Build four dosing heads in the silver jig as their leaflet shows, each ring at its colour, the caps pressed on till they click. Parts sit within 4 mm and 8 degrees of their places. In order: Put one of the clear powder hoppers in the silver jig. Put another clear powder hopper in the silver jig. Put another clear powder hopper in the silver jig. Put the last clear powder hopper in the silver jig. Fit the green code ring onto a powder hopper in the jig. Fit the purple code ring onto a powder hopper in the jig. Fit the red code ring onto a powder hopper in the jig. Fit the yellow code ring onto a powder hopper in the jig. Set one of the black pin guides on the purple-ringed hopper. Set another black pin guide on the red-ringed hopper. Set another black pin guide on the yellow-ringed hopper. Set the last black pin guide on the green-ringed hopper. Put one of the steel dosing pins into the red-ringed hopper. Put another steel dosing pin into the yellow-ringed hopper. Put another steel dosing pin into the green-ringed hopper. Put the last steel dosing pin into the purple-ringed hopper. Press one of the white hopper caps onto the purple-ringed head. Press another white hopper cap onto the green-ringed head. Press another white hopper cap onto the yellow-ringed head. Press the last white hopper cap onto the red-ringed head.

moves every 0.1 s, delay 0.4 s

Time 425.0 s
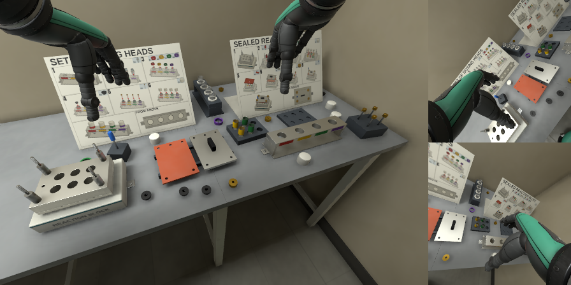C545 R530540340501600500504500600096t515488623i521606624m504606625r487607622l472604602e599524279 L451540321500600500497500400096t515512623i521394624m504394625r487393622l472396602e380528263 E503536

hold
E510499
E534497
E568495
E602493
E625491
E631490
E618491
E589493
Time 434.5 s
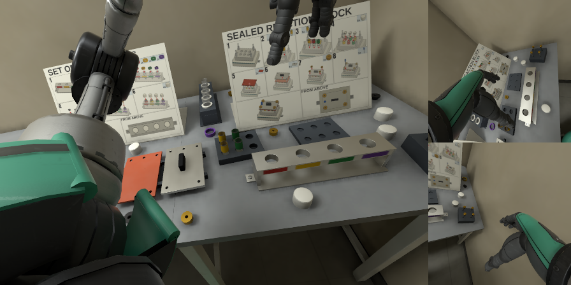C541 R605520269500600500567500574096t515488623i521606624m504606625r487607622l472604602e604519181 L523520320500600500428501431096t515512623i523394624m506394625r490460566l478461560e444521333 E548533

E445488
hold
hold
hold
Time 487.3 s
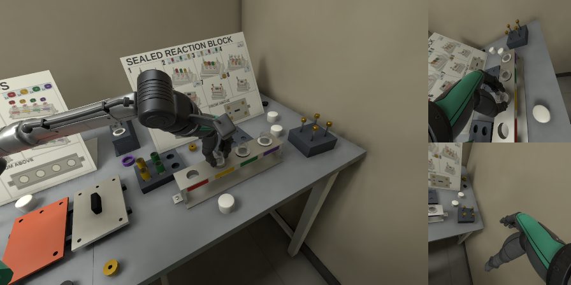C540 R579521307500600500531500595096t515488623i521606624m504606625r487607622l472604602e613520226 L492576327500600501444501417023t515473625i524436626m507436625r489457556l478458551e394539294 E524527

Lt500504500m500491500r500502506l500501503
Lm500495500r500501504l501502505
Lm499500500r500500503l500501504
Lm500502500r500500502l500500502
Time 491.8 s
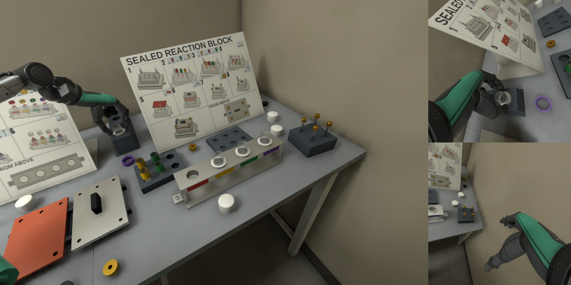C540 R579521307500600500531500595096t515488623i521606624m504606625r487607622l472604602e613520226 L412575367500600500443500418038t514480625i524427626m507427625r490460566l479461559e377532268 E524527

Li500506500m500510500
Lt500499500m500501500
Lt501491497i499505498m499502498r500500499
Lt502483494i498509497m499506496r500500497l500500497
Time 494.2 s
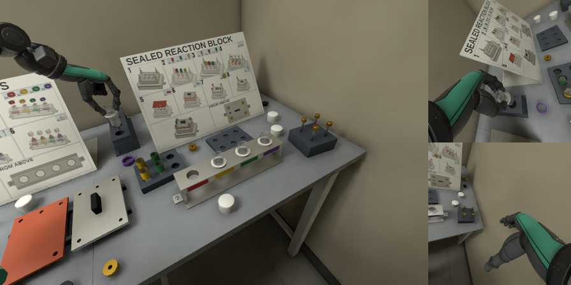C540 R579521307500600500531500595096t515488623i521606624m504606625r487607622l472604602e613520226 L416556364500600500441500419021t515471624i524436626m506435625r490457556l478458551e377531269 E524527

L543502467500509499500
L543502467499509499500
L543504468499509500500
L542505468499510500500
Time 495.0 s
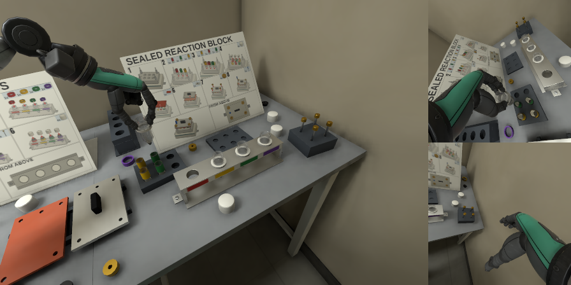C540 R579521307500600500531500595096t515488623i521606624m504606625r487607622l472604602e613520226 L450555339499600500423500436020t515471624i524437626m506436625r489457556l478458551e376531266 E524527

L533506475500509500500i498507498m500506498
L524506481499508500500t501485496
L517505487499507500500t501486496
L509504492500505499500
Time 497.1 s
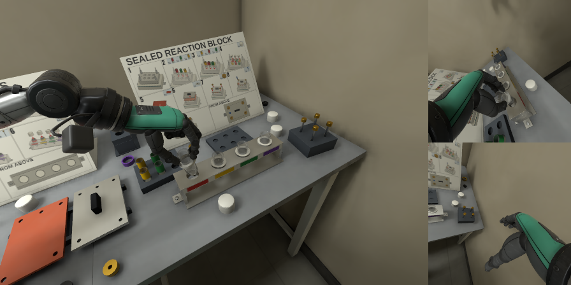C540 R579521307500600500531500595096t515488623i521606624m504606625r487607622l472604602e613520226 L475564318517598508411519457021t515472624i524436626m506435625r489457556l478458551e375530261 E524527

L499503500
L500503500
L500502500
L500502499
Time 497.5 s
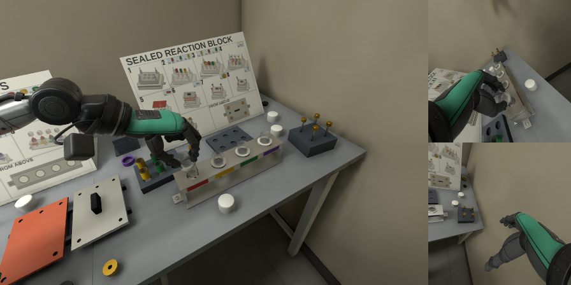C540 R579521307500600500531500595096t515488623i521606624m504606625r487607622l472604602e613520226 L475566318518598509412520458021t515472624i524436626m506435625r489457556l478458551e374530259 E524527

L500502499
hold
L499500500
L497499499
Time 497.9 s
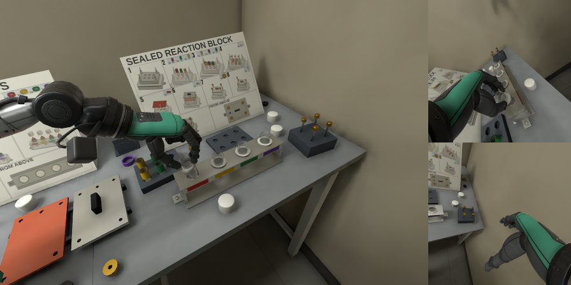C540 R579521307500600500531500595096t515488623i521606624m504606625r487607622l472604602e613520226 L475567318518598509412519458021t515472624i524436626m506435625r489457556l478458551e374530260 E524527

L496499499
L498500499500500502500
L501502500499500503500
L503504501497500505500
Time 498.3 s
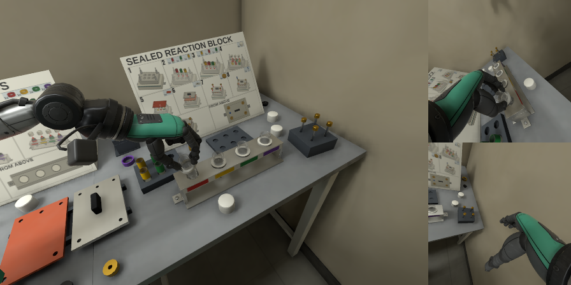C540 R579521307500600500531500595096t515488623i521606624m504606625r487607622l472604602e613520226 L474568318518598508412519458021t515472624i524436626m506435625r489457556l478458551e374530259 E524527

L504504502496500507500
L503502502497500506500
L502501500499500503500t502486496
L500500499
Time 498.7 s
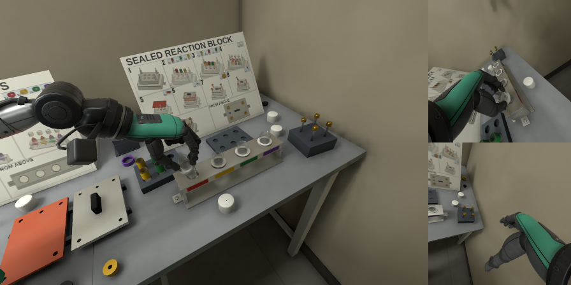C540 R579521307500600500531500595096t515488623i521606624m504606625r487607622l472604602e613520226 L474568317515599508411517457021t515472624i524436626m506435625r489457556l478458551e374530259 E524527

hold
hold
L500500500500500501500
L502501501498500504500
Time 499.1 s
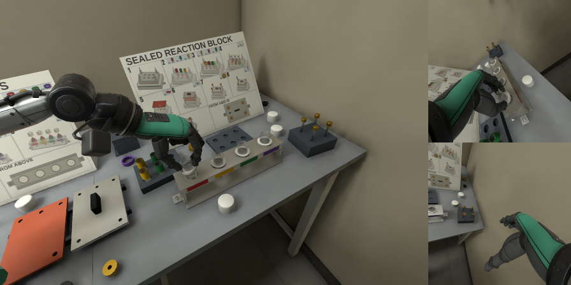C540 R579521307500600500531500595096t515488623i521606624m504606625r487607622l472604602e613520226 L475569318509599504410510457021t515472624i524436626m506435625r489457556l478458551e376531265 E524527

L503503502497500506500
L504504502497500507500
L503505501498500506500
L502505500
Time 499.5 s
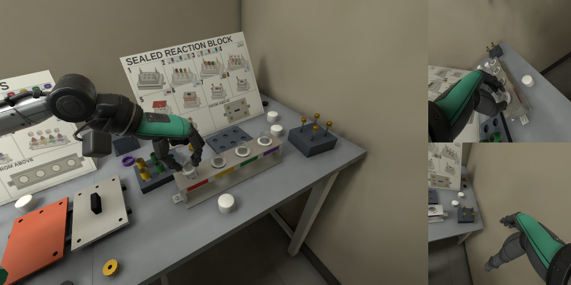C540 R579521307500600500531500595096t515488623i521606624m504606625r487607622l472604602e613520226 L475570318508600504410509457021t515471624i524436626m506435625r489457556l478458551e376531266 E524527

L500506500
L499506499
L499506499
L500505500
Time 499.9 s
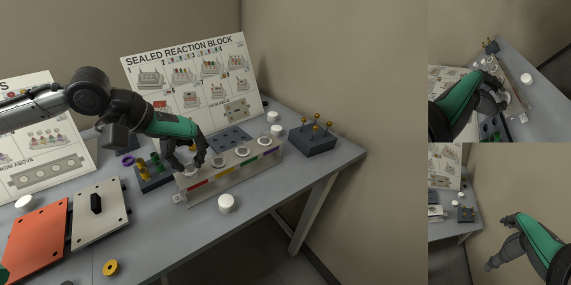C540 R579521307500600500531500595096t515488623i521606624m504606625r487607622l472604602e613520226 L476571319500600501410500457021t515471624i524436626m506435625r489457556l478458551e379532272 E524527

L500504500t501485496i498510497m500507497
L500503500t501483495i498511497m500508497
L499502499t501487497i499509498m500506498
L500502499
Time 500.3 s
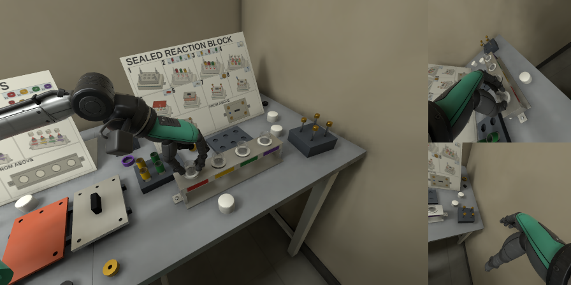C540 R579521307500600500531500595096t515488623i521606624m504606625r487607622l472604602e613520226 L476574318500600501410500457021t515471624i524436626m506435625r489457556l478458551e379533273 E524527

L500503500
Lt501485495i498509496m500507497
L499501500t501486496i498508497m500506498
Lt502484495m499507497
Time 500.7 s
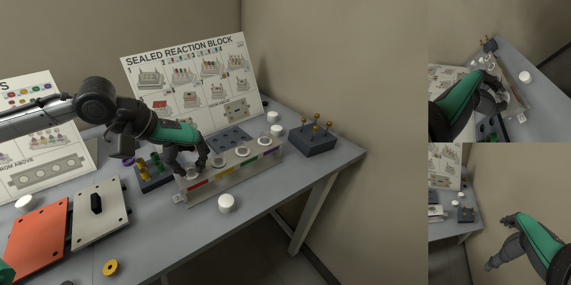C540 R579521307500600500531500595096t515488623i521606624m504606625r487607622l472604602e613520226 L476575319500600501410500457021t515471624i524436626m507435625r489457556l478458551e379533273 E524527

Lt502486496m499507498
Lt502484495i498509497m500508497
Lt501487497i499508498m500506498
Lt500496499i500503499m500502499
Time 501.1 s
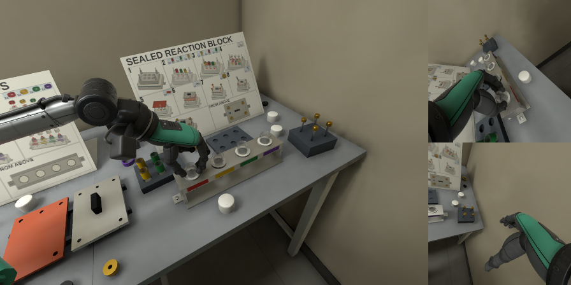C540 R579521307500600500531500595096t515488623i521606624m504606625r487607622l472604602e613520226 L476576319500600501410500457021t515471624i524437625m507435625r489457556l478458551e379533273 E524527

Lt500501500i500499500m500499500
Lt500501500m500499500
Lt500502500i500498500m500498500
Lt500502500i500498500m500498500
Lt500506500i500493500m500494500r500501501l500501501
Li499493500m500494500l500500503
Lm500496500r500502506l500501503
Lr500501504l501502506
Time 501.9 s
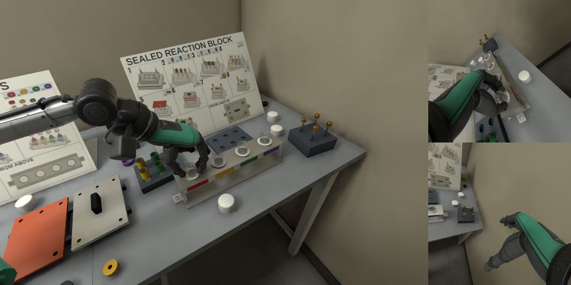C540 R579521307500600500531500595096t515488623i521606624m504606625r487607622l472604602e613520226 L476576319500600501410500457025t515473624i524434626m506433625r489457556l478458551e379533273 E524527

Lr500501507
Ll500500503
L500499500r500501503l501500502
L500496500r500500502
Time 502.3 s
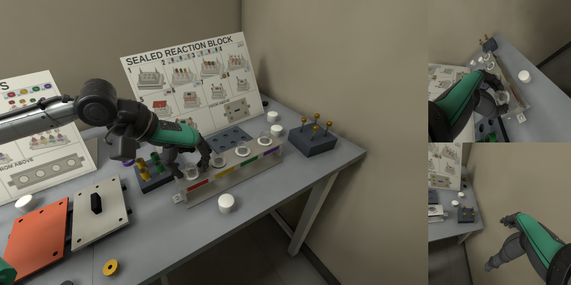C540 R579521307500600500531500595096t515488623i521606624m504606625r487607622l472604602e613520226 L476576319500600500410500457037t515479624i524427626m506427625r490458558l478459553e379533273 E524527

L500491500
L500485500r500500501l500500501
L500480500
L498476500500499500500
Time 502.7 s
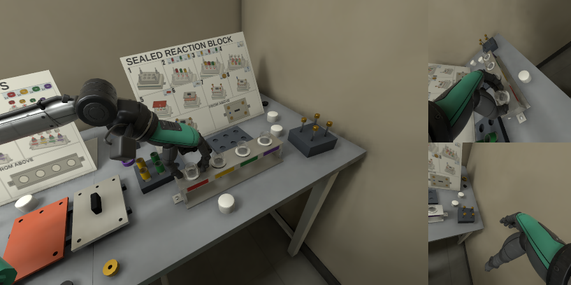C540 R579521307500600500531500595096t515488623i521606624m504606625r487607622l472604602e613520226 L476576319500600501410500457038t515479624i523427626m506427625r490459565l478461558e379533273 E524527

L496472501500498500500
L493466503499497500500
L491460505499496500500
L489457506500495500500
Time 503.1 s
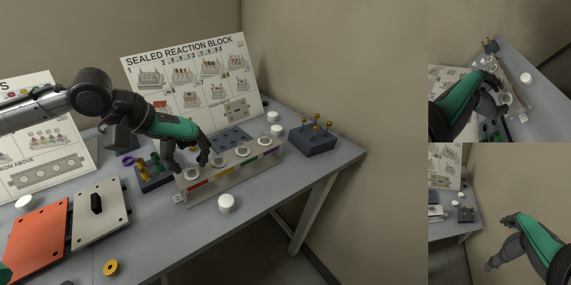C540 R579521307500600500531500595096t515488623i521606624m504606625r487607622l472604602e613520226 L476571319500600501410500457038t515479624i523427626m506427625r490460566l478461560e379533273 E524527

L489458506500495500500
L490463505500495500500
L491471504500495501500
L493483503500496501500
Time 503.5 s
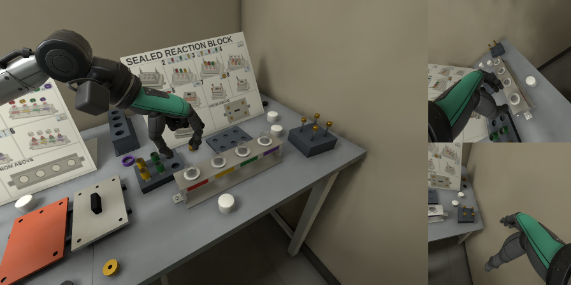C540 R579521307500600500531500595096t515488623i521606624m504606625r487607622l472604602e613520226 L474558320500600500412500453038t515479624i523427626m506427625r490460566l478461560e379532274 E524527

L495492503
L498498501500499500500
L499499500
hold
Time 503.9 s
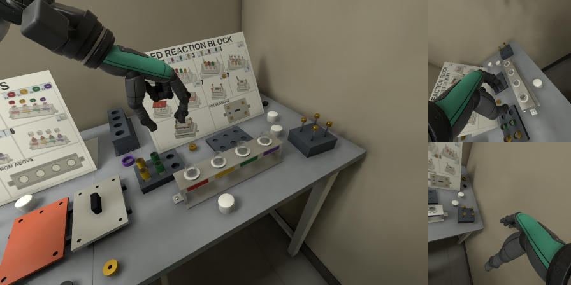C540 R579521307500600500531500595096t515488623i521606624m504606625r487607622l472604602e613520226 L469543322500600500415500447038t515479624i523427626m506427625r490460566l478461560e381531277 E524527

hold
L500500500 B499499500
B495494500
B487484500
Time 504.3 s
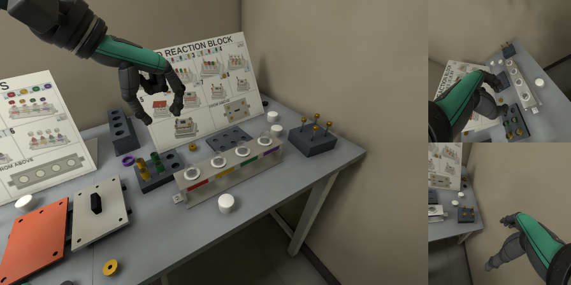C540 R579521307500600500531500595096t515488623i521606624m504606625r487607622l472604602e613520226 L468541322500600500417500445038t515479624i523427626m506427625r490460566l478461560e381531277 E524527

B480476500
B478473500
B482478500
B491488500
B497498504
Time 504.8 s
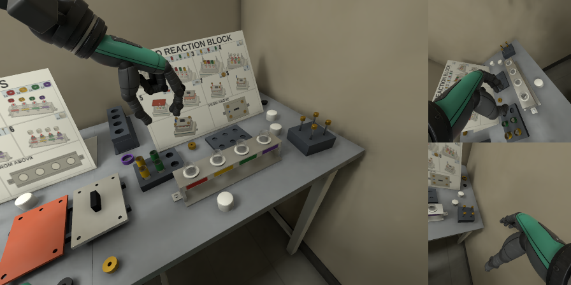C541 R579521307501600499531501595096t515488623i521606624m504606625r487607622l472604602e614520225 L468541322500600500417500445038t515479624i523427626m506427625r490460566l478461560e382531275 E524527

B500503510
B498505519
B497507527
B495510536
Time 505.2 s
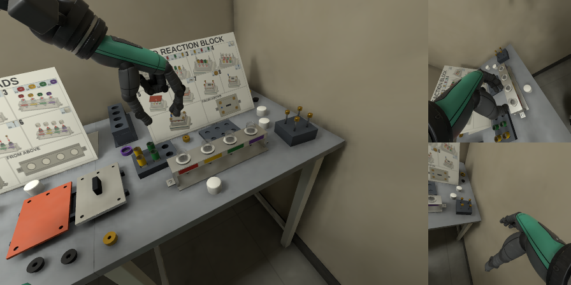C540 R579521307500600501532499595096t515488623i521606624m504606625r487607622l472604602e612520228 L468540323499600501416500445038t515479624i523427626m506427625r490460566l478461560e380531279 E524527

B495512544
B495514552
B494516559
B493518565
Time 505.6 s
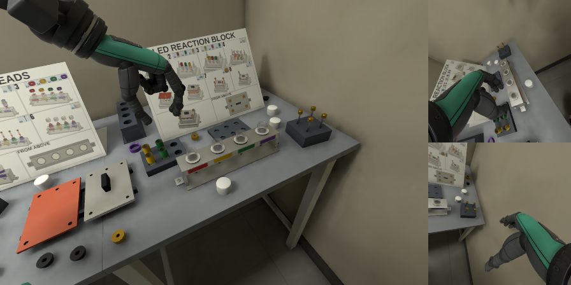C540 R579521307500600500531500595096t515488623i521606624m504606625r487607622l472604602e612520226 L468541322499600500417500445038t515479624i523427626m506427625r490460566l478461560e381531277 E524527

B491519571
B491521577
B490522581
B490523584
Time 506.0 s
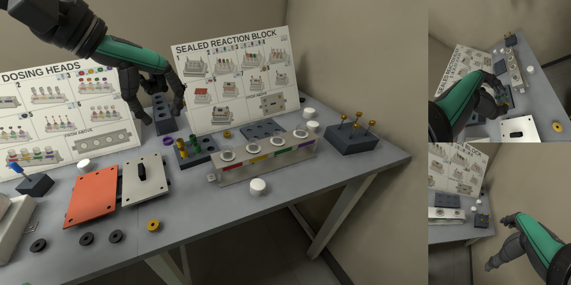C540 R579521307500600500531500595096t515488623i521606624m504606625r487607622l472604602e613520226 L468541322499600500417500445038t515479624i523427626m506427625r490460566l478461560e381531276 E524527

B490523587
B490524589
B489524590
B489524589
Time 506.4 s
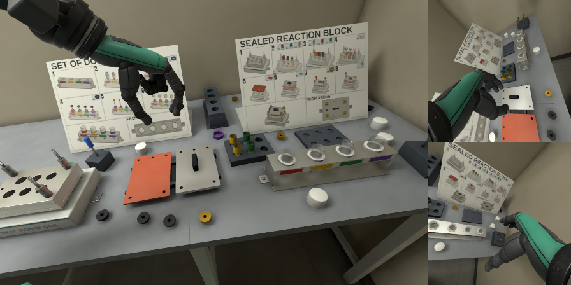C540 R579521307500600500531500595096t515488623i521606624m504606625r487607622l472604602e613520226 L468541322500600501417500445038t515479624i523427626m506427625r490460566l478461560e381531277 E524527

B489524589
B490523587
B490523585
B490522581
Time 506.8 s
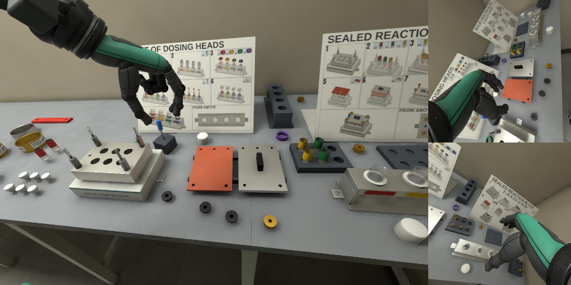C540 R579521307500600500531500595096t515488623i521606624m504606625r487607622l472604602e613520226 L468541322500600500417500445038t515479624i523427626m506427625r490460566l478461560e381531277 E524527

B491521577
B492519572
B492518567
B493516561
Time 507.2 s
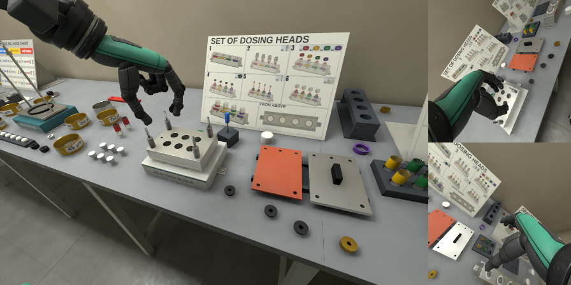C540 R579521307500600500531500595096t515488623i521606624m504606625r487607622l472604602e613520226 L468541322500600500417500445038t515479624i523427626m506427625r490460566l478461560e381531277 E524527

B494514554
B495513546
B496511538
B497508530
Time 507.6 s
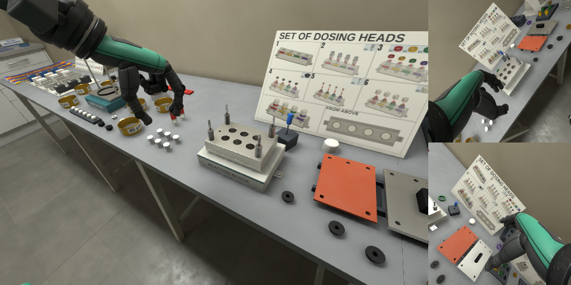C540 R579521307500600500531500595096t515488623i521606624m504606625r487607622l472604602e613520226 L468541322500600500417500445038t515479624i523427626m506427625r490460566l478461560e381531277 E524527

B498505522
B499504512
hold
hold
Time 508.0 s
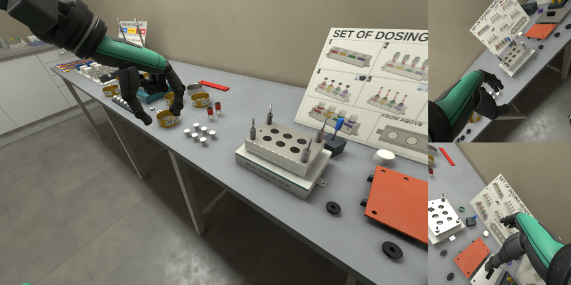C540 R579521307500600500531500595096t515488623i521606624m504606625r487607622l472604602e613520226 L468541322500600500417500445038t515479624i523427626m506427625r490460566l478461560e381531277 E524527

hold
hold
hold
hold
